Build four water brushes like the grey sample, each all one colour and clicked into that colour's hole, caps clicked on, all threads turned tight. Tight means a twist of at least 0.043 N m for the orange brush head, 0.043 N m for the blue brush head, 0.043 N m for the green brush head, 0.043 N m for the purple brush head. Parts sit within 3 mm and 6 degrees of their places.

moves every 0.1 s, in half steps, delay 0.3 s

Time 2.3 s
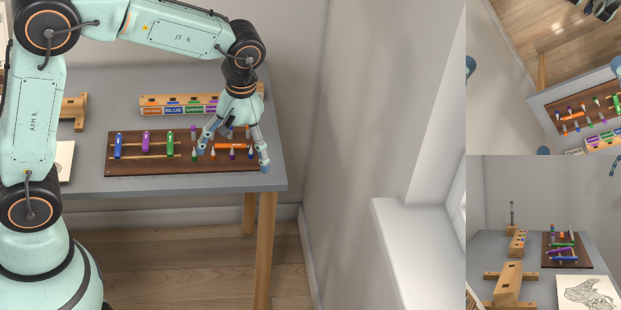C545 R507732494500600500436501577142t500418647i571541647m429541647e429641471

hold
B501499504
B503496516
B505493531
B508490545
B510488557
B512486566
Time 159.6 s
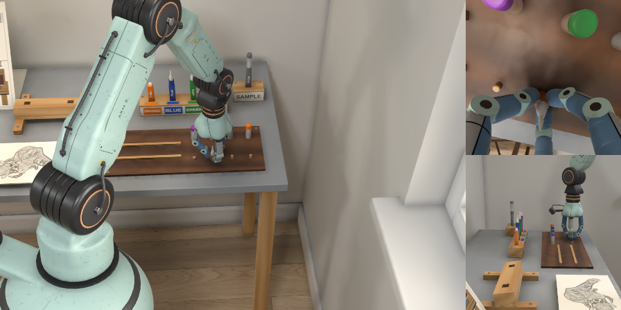C545 R492797554500600500599500485008t500487646i509506646m490506646e463665512

R500454500500482500500
R500434500500452500500
R498422502500424500500
R496418504500406500500t500510495i489492493m511492494
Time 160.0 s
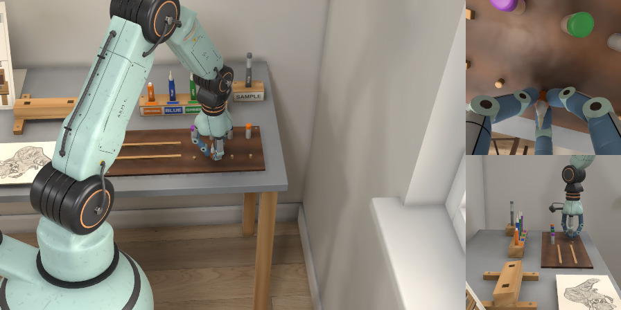C545 R492794554500600500599500489009t500486647i509506646m490506646e463664511

R493422510500396500500t500511494i487491492m512491492
R485436521500394500500t500513493i486490490m514490491
R474450530498392500500i485490490
R465468540498392500500
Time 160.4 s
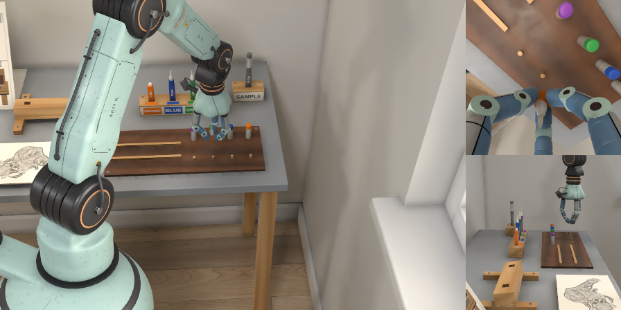C545 R491777554500600500589500546009t500486647i510506646m490506646e457656503

R461482543500394502500
R461492545500392502500
R461498545500392500500
R461502545502392500500
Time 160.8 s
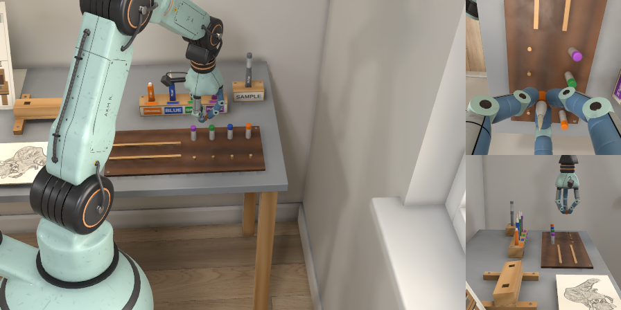C545 R485767562500600500528500596009t500486647i509506646m490506646e452653501

R461500543502394502500
R461500543500392502500
R459502545502392500500
R459502545502394500500
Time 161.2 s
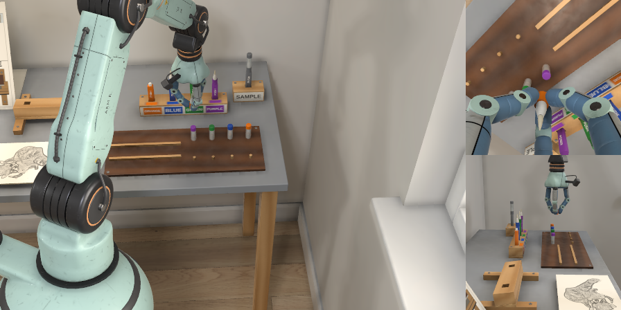C545 R476767571500600500450500586009t500486647i509506646m490506646e450654505

R459500545502394500500
R459500547502392500500
R457502549500394500500
R452500553500392500500
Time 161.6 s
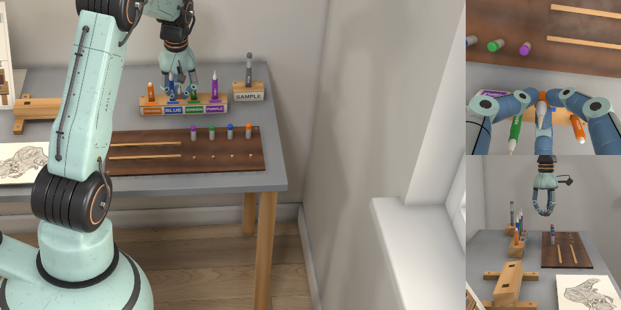C545 R467767581500600500402500522009t500486647i509506646m490506646e447658510

R450500557502394500500
R450502557502402502500
R452504553502414502500
R461510545502434500500i486489491m514489491
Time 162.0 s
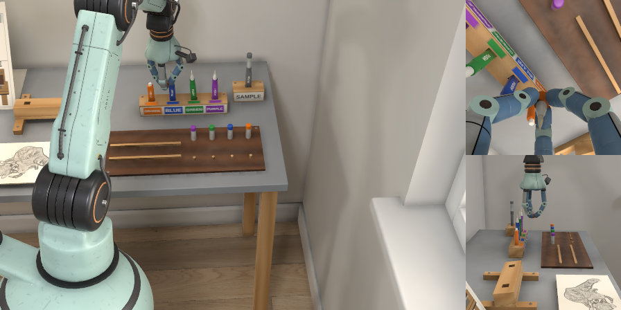C545 R457767592500600500417500444008t500486647i509506646m490506646e444662517

R470512534502454500500
R485508517502476500500
R496502506t500512494i488491493m511491493
Rt500510495i491493494m508492494
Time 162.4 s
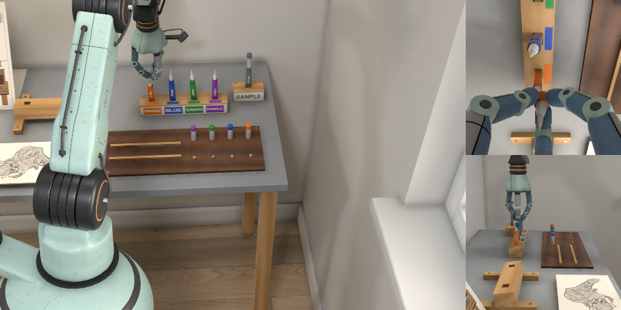C545 R448768603500600500461500408008t500486647i509506646m490506646e441669524

hold
R500502500
R500512498
R500522496
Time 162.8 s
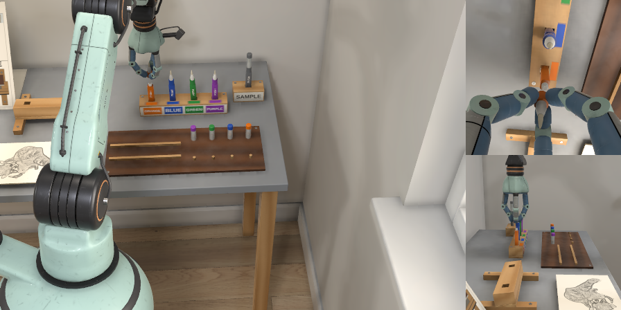C545 R446769604500600501468500405009t500486647i510506647m490505646e440670526

R500522496
R500518496
R500514498
R500510498
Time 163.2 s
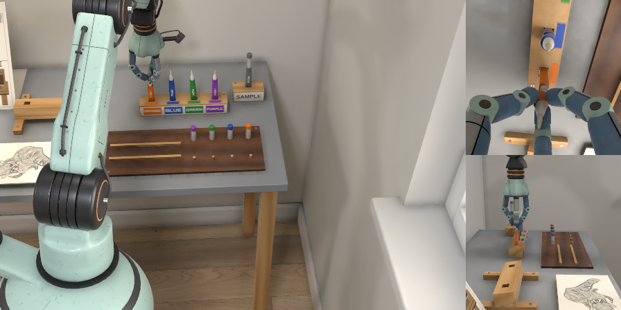C545 R446772604500600500467500405009t500486647i510505646m489505646e440671526

R500508500
R500508500
hold
Rt500512494i490492493m511492493
